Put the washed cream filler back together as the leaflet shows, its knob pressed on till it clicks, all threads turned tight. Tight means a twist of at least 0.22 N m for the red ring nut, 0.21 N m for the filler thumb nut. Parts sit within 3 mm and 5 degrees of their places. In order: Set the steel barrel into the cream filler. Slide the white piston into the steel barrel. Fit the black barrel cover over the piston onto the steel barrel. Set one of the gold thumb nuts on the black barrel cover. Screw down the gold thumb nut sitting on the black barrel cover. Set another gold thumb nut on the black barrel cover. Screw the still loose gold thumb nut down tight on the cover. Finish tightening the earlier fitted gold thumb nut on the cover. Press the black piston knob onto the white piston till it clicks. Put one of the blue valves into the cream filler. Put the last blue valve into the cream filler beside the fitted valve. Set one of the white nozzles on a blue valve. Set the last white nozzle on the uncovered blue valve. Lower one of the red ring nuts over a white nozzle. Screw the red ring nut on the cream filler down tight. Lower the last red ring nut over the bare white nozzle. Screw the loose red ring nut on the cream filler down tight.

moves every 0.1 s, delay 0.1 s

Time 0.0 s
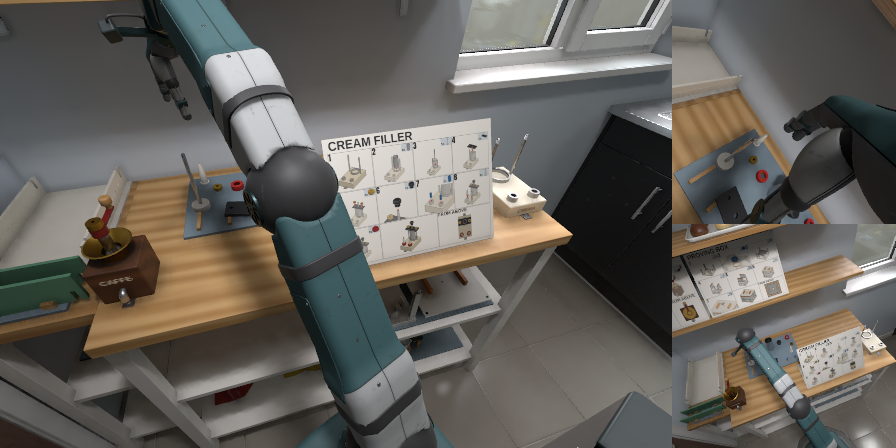C541 R420557406500600500442500581096t515488623i521606624m504606625e485550323 E464542

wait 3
Re503493497
R500501500e504488494
Re505485493
Re505484493
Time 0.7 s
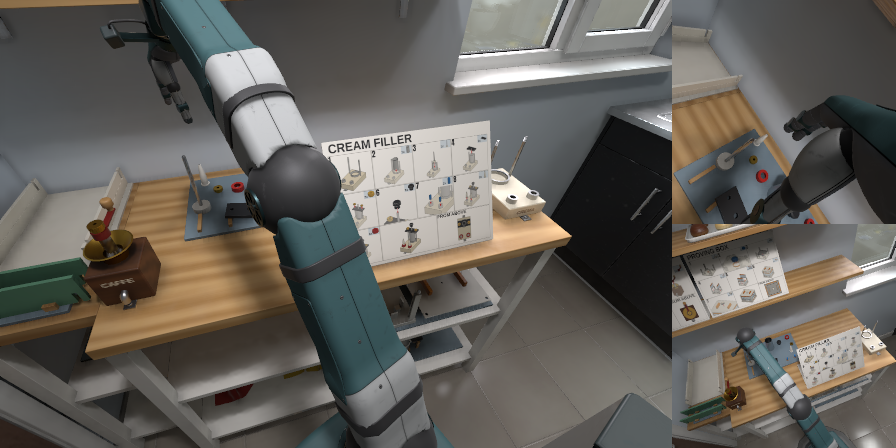C541 R420559406500600500442500581096t515488623i521606624m504606625e486549322 E464542

Re505482493
Re505481493
Re505479493
Re505478493
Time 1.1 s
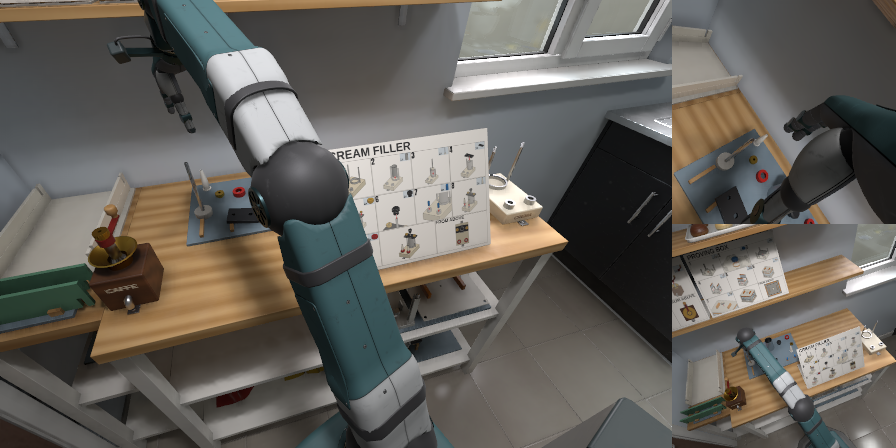C541 R420565406500600500442500581096t515488623i521606624m504606625e488546319 E464542

Re505476493
Re505475493
Re505475494
Re504475494
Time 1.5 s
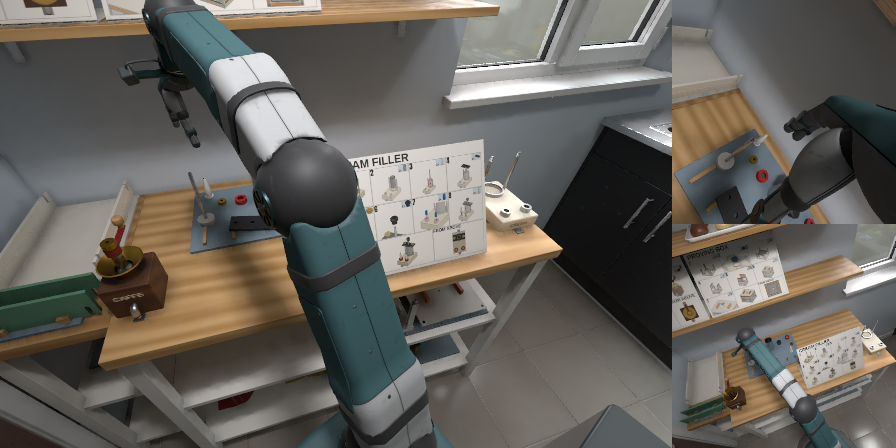C541 R420572406500600500442500581096t515488623i521606624m504606625e490546317 E464542

Re503476495
Re503476496
Re503476497
Re502476497
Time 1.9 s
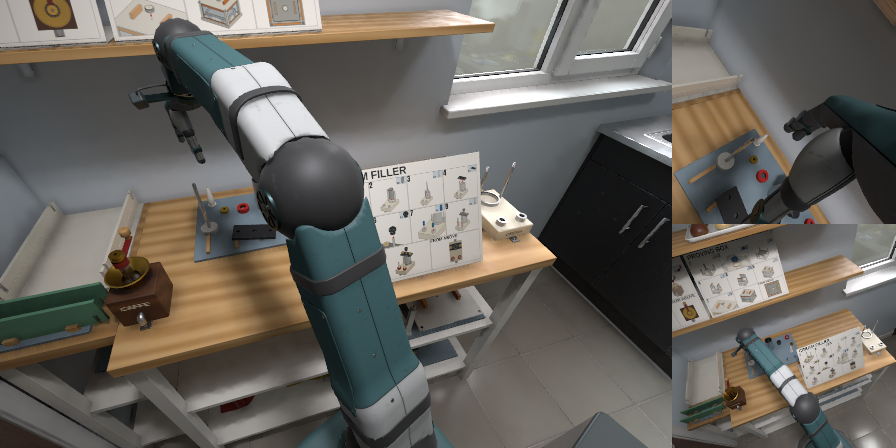C541 R420581406500600500442500581096t515488623i521606624m504606625e491544315 E464542

Re502477498
Re501478498
Re501478499
Re501478499
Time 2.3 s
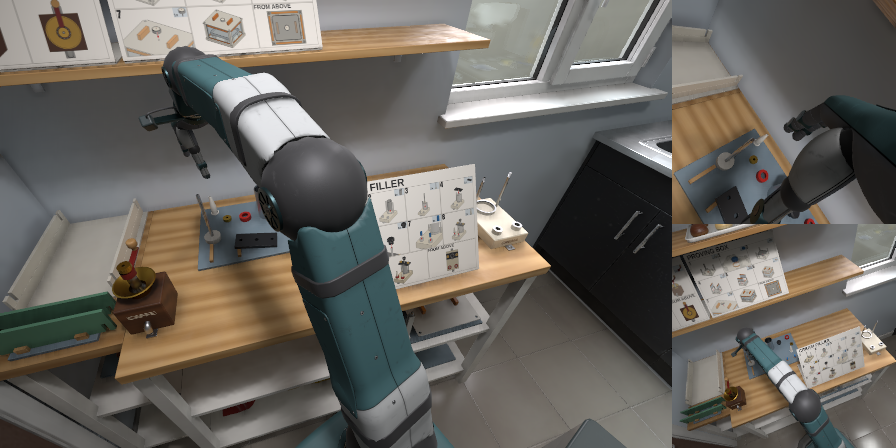C541 R420590406500600500442500581096t515488623i521606624m504606625e492544314 E464542

Re500478500
Re500478500
Re500478501
Re499479501
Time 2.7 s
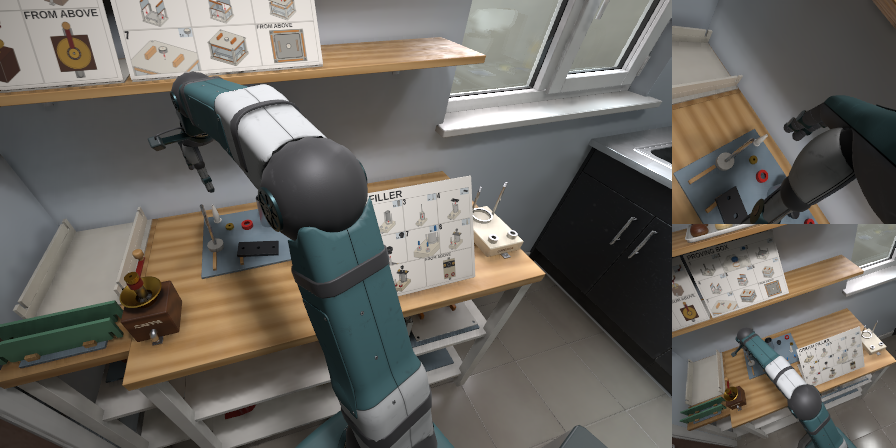C541 R420599406500600500442500581096t515488623i521606624m504606625e492544314 E464542

Re499479501
Re499479502
Re499482502
Re499486502
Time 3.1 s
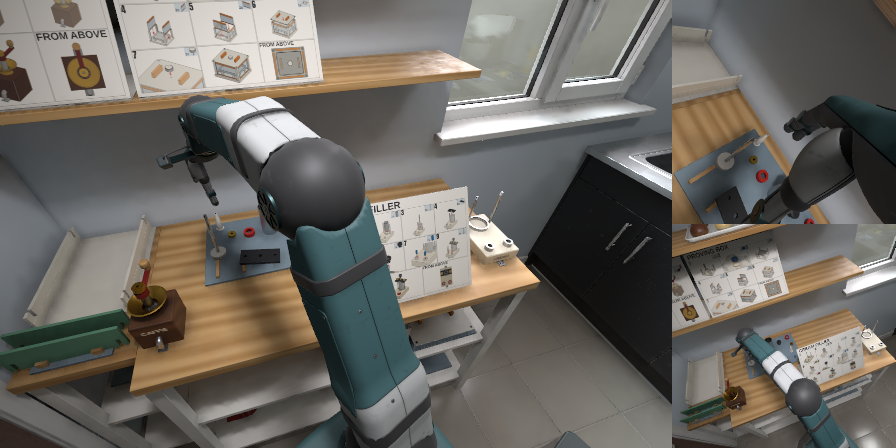C541 R420609406500600500442500581096t515488623i521606624m504606625e491543315 E464542

R500499500e499489501
Re499490501
hold
Re500494501
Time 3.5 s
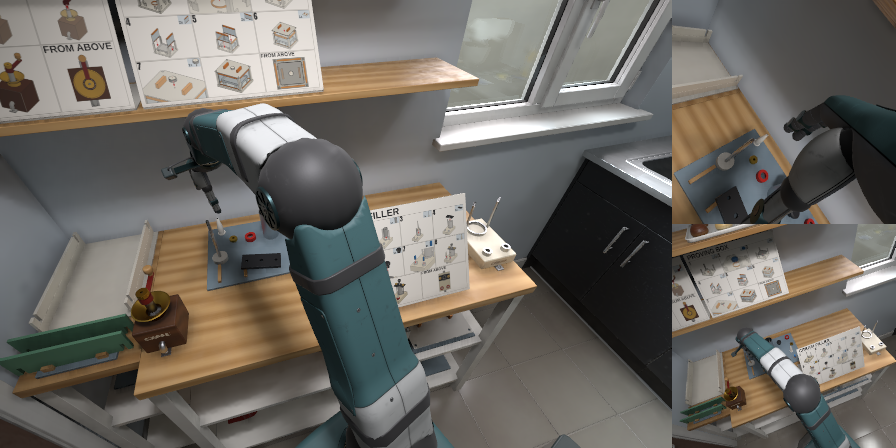C541 R420613406500600500442500581096t515488623i521606624m504606625e491544315 E464542

hold
hold
hold
hold
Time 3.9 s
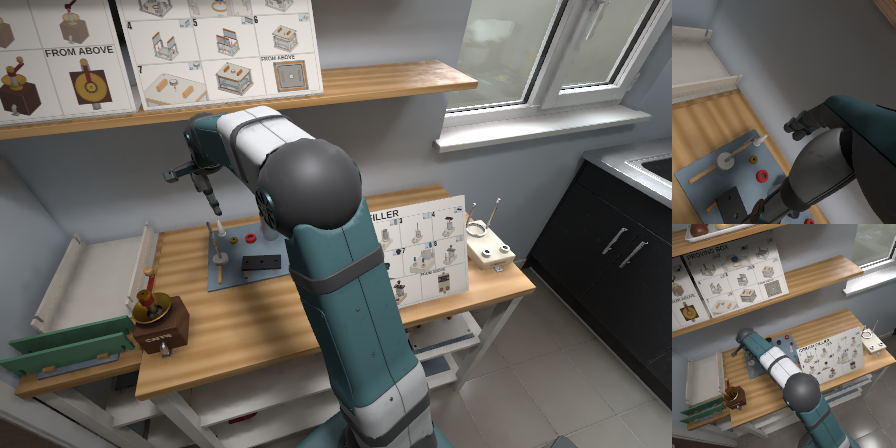C541 R419615406500600500442500581096t515488623i521606624m504606625e491544315 E464542

R504508510500502500500t500504501i500496501m500495500
R509518522500504500500t500512501i500488501m500488500
R513528534500505500500t500511501i500488501m500488500
R515533541500506500500t500506500i500495500m500495500
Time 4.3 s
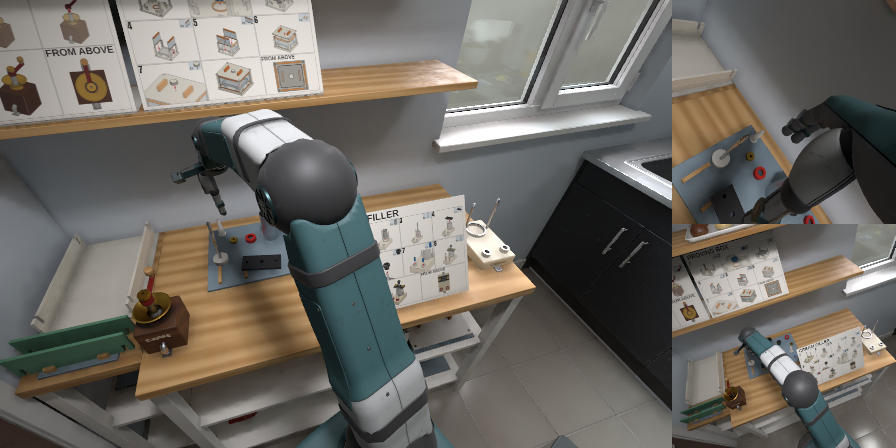C541 R422619412500600500444500583087t515496624i521597626m504598625e490545318 E464542

R517536543500506500500t500501500
R517536544501506500500t500505501i500497500m500498500
R517535544501506500500t500502500i500498500m500497500
R518536544501506500500t500506500i500497500m500498500
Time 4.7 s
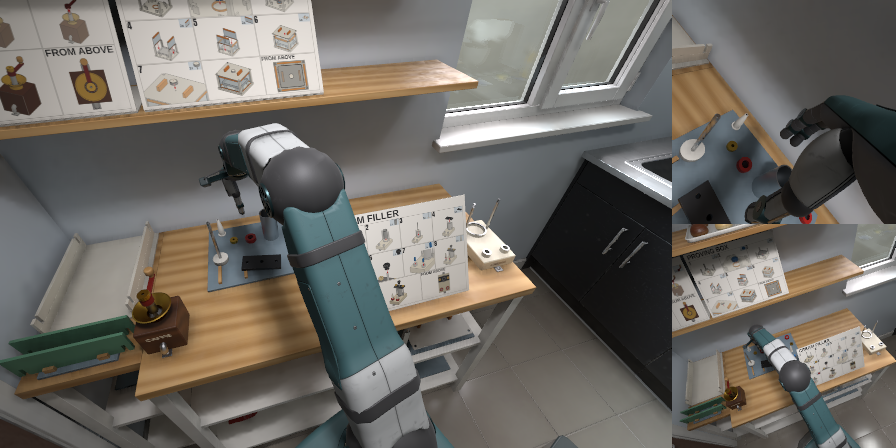C541 R428634430500600499452500588078t515501625i521593626m504594625e487554331 E464542

R518536545501505500500t500512500i500494501m500497500
R518536545501505500500t500499500i500501500m500499500
R517536544501505500500i500502500
R517535542501505500500
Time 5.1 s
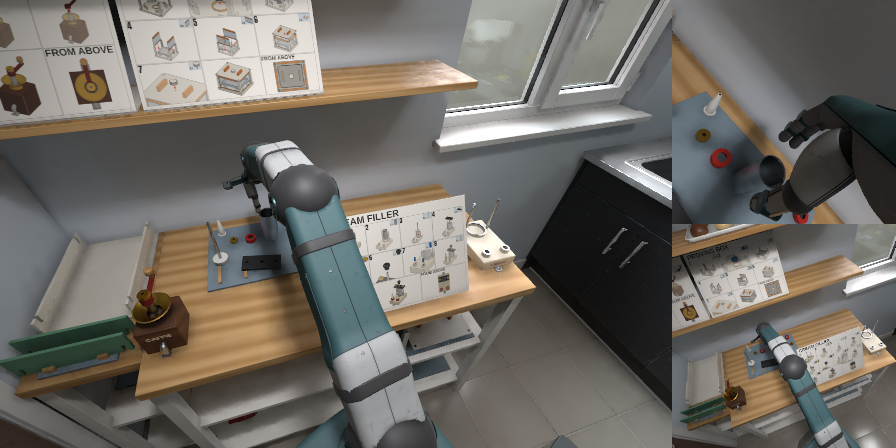C541 R435649448500600499459501591070t515506625i521590626m504592625e485568345 E464542

R514529535501504500500
R510520525501503500500
R506510513
R503503505
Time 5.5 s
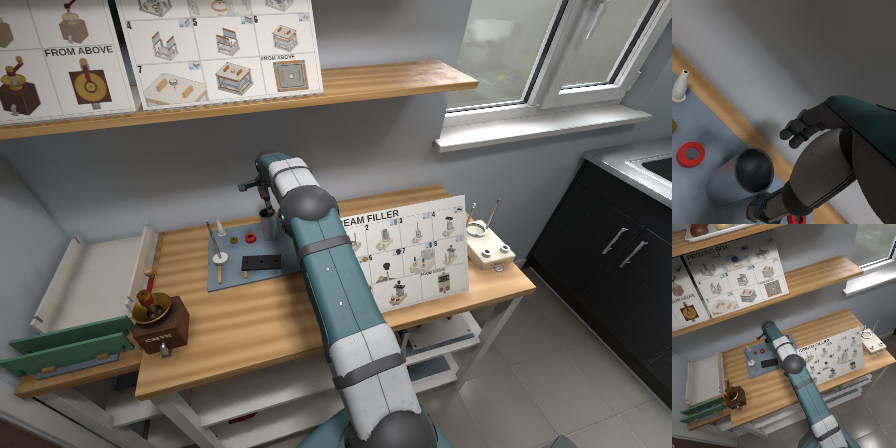C541 R440660460500600499463501593075t515502625i521592626m504592625e485584355 E464542

hold
hold
hold
hold
R494510499500499500500t500503500i500497500m500496500
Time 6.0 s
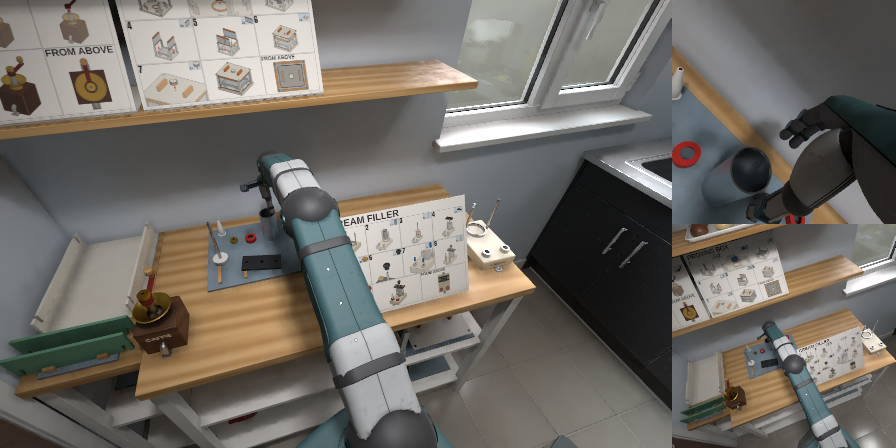C541 R440660461500600500463500593075t515502625i521592626m504592625e486586356 E464542

R489521498
R491527498t500503500
R496527499t500501500i500501500m500499500
R500525499t500507500i500496500m500497500
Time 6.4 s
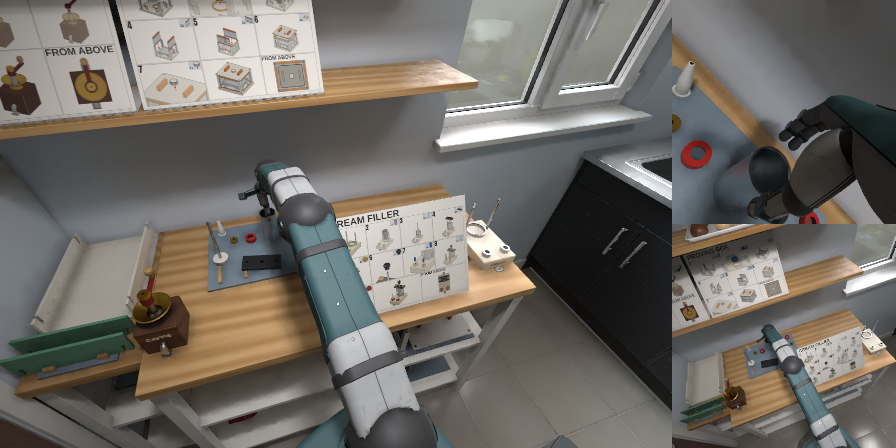C541 R437668461500600500462500593070t515504625i521590626m504588625e484590357 E464542

R500522500t500501500i500500499m500499500
R500513500500500500500t500507500i500495500m500497500
R500505500t500498500i500500499m500501500
Ri500499500
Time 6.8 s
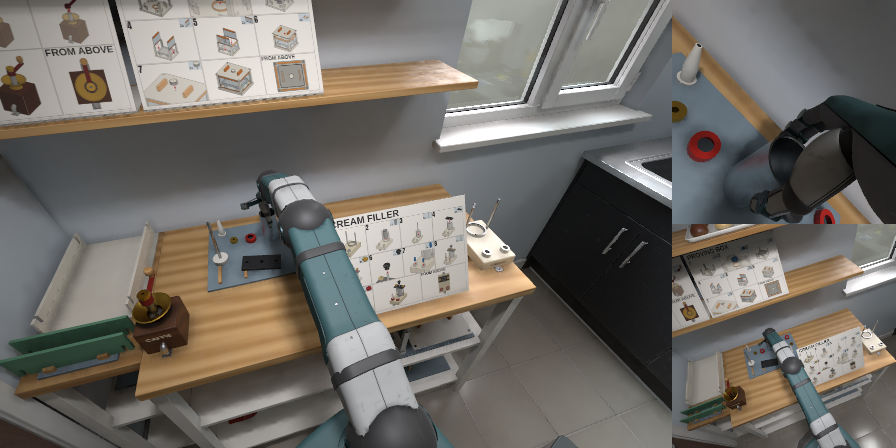C541 R437676460500600500462500593063t515509625i521587625m504586625e483594358 E464542

Ri500501500
Rt500503500i500494501m500495500
Rt500503500i500494500m500495500
Rm500495500
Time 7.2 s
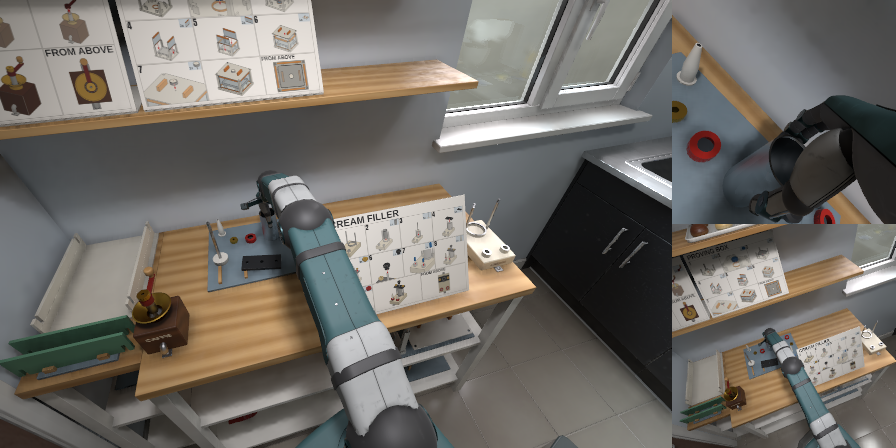C541 R437676460500600500462500593062t515508625i521584626m504585625e483594358 E464542

Rt500503500i500496500m500495500
Rt500503500i500495500m500495500
Rt500503500i500495500m500495500
Rt500504500i500499500m500495500
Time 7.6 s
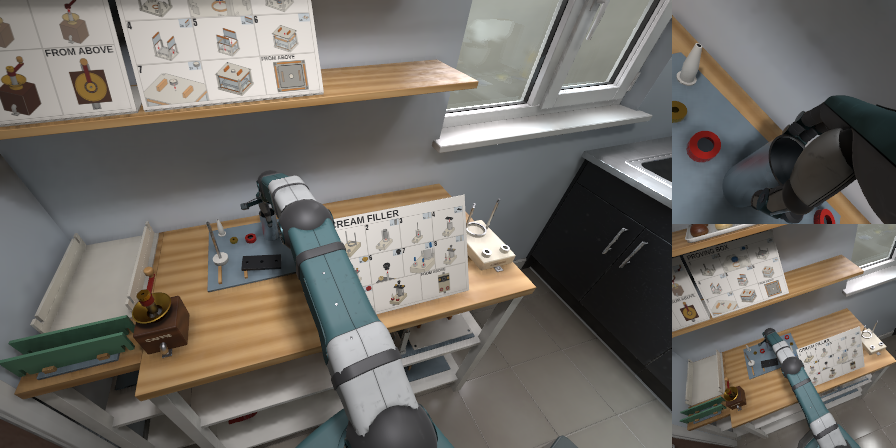C541 R437676461500600500462500593053t515511625i521579626m504579625e483594358 E464542

Rt500503500i500498500m500499500
Rt500511499i500493499m500497499
Rt501518497i500488498m500495498
Rt501520497i500487498m500494498
Rt501521496i499485497m500491498
hold
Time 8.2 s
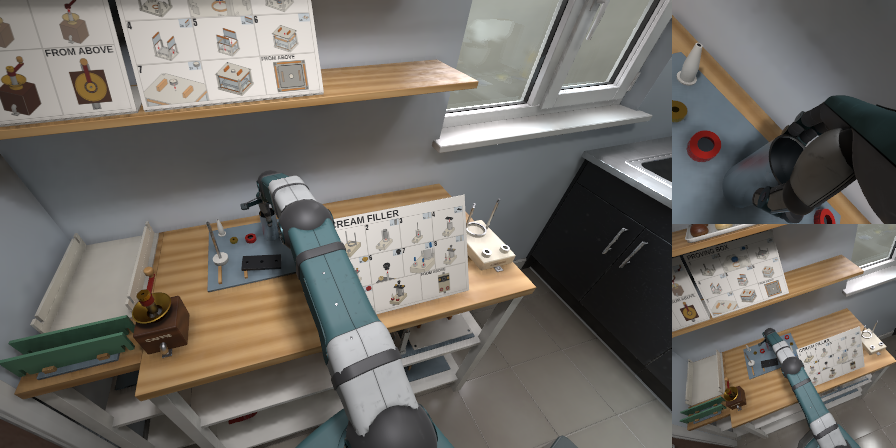C541 R437676460500600500462500593049t515513624i522577625m504578625e483594358 E464542

Rt501520497
Rt501521497
R500497500
R500487499
R500474496
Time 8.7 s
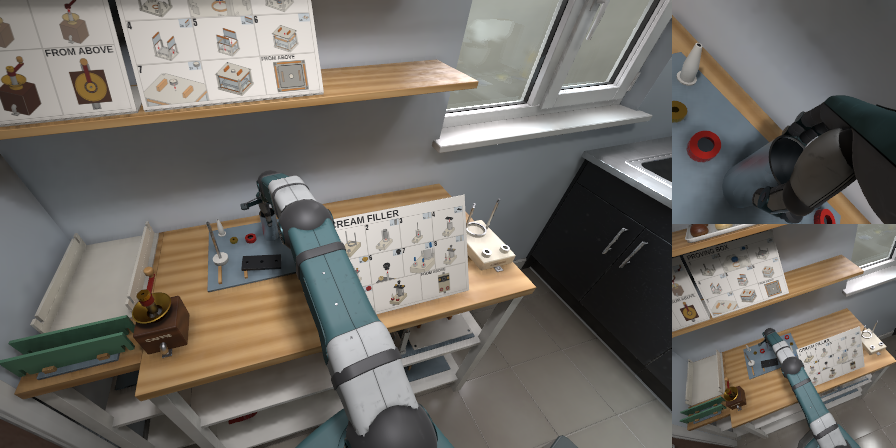C541 R437676460500600500462500593049t515513624i521577625m504577625e483594358 E464542

R501461488500499500500
R502454478
R502451471500499500500
R503452468500498500500
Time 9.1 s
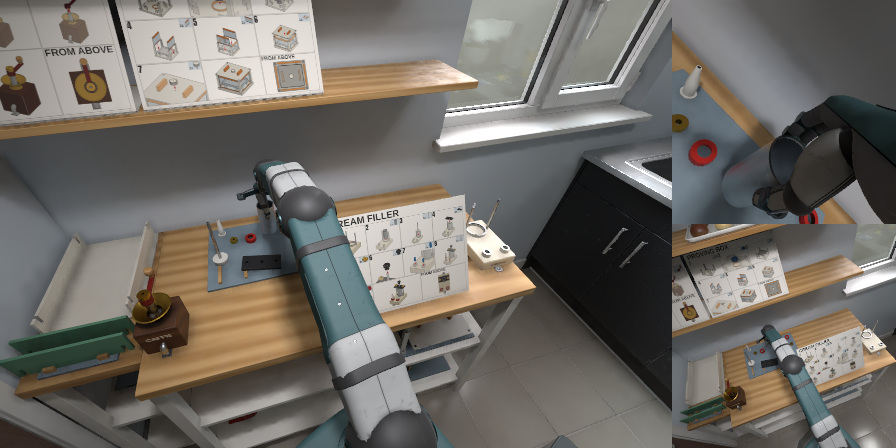C541 R438662456500600500461500592049t515513624i521576625m504577625e485581353 E464542

R503454467
R503455466499498500500
R502456465499498500500
R502456464499498499500
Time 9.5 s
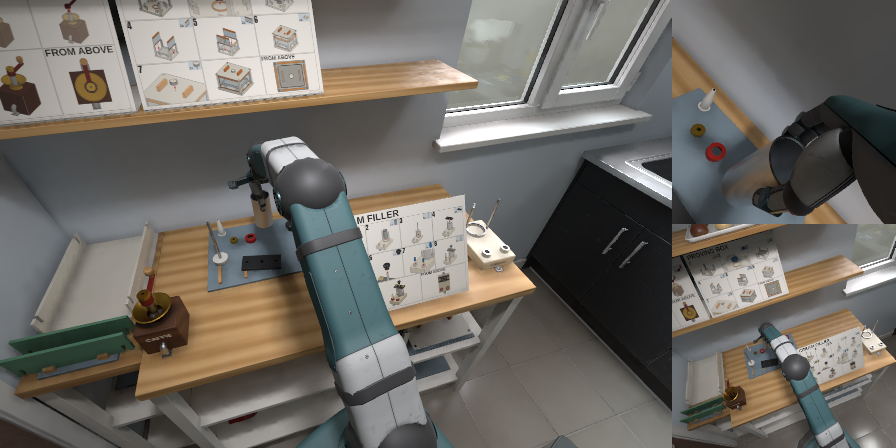C541 R439641441499600501459499591049t515513624i521576625m504577625e489559337 E464542

R502456463499498499500
R503457463499498500500
R503457464500498500500
R503457464499497499500
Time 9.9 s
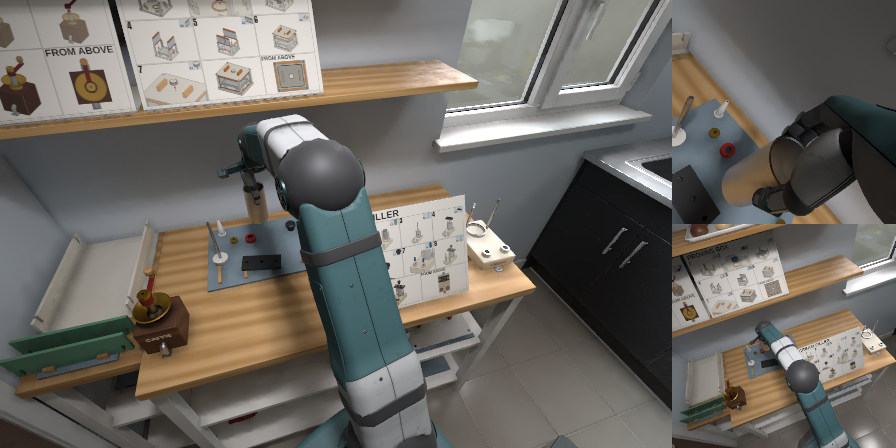C541 R440625428499600501457499590049t515513624i521576625m504577625e493549327 E464542

R502457464499497499500
R502459466499497500500
R502466472
R501475480
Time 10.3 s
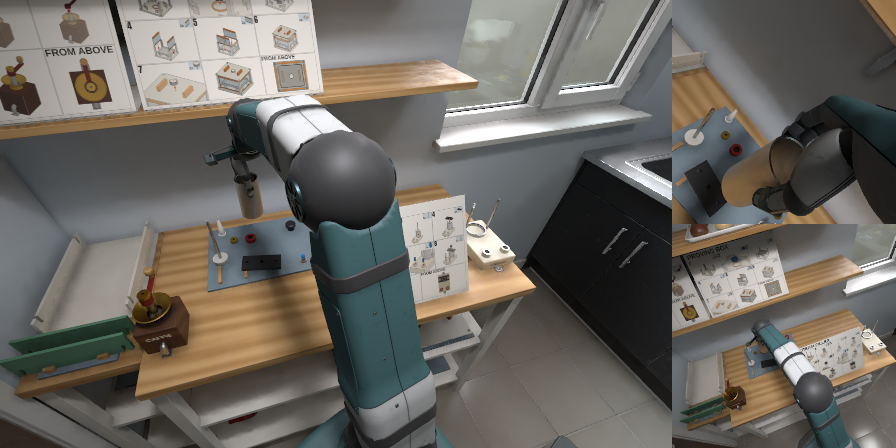C541 R441608413500600501453499588049t515513624i521576625m504577625e499540312 E464542

R499487489499499500500
hold
hold
hold
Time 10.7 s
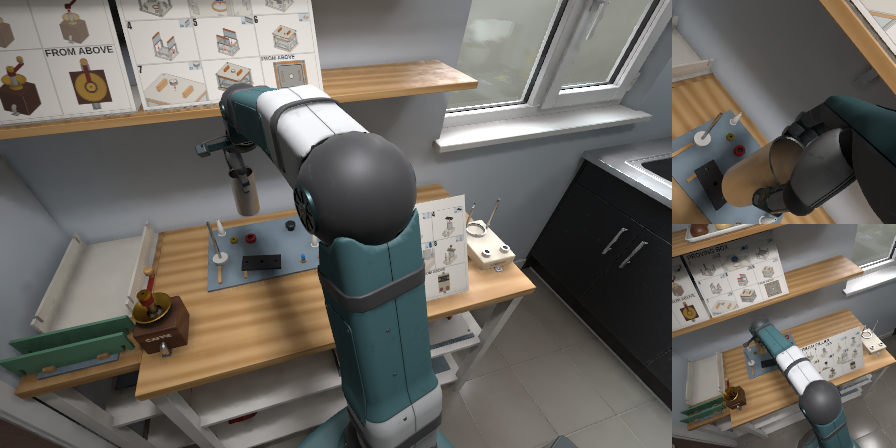C541 R441602408500600500452500588049t515513624i521576625m504577625e501538307 E464542

R501499500
B499500495
B498500485
B497500473
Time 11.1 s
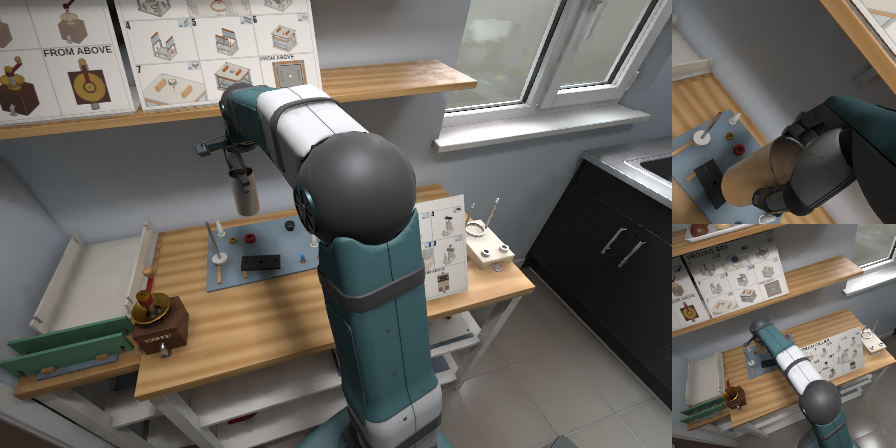C541 R441602408500600500452500588049t515513624i521576625m504577625e501538307 E464542

R501499501 B496500462
R501499501 B495500452
R501499500500500500500 B493500443
B492500435
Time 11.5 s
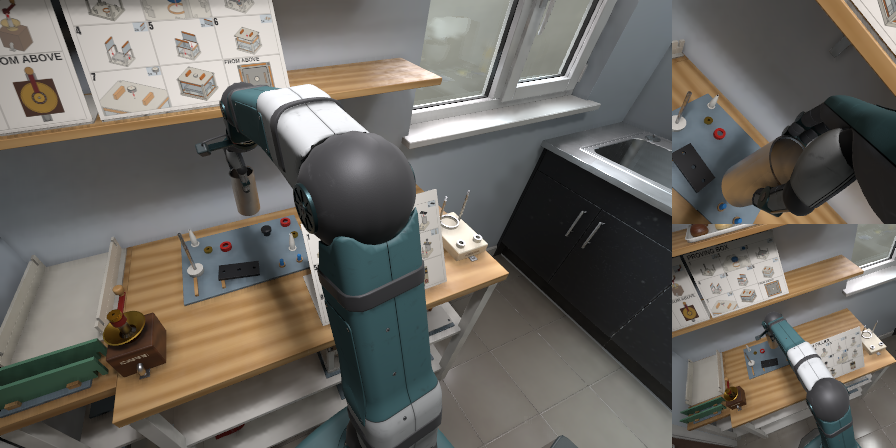C541 R442602408500600500452500588049t515513624i521576625m504577625e500538307 E464542

R501499500 B491501428
R501499500 B491501423
B491501420
R501499500 B490501418
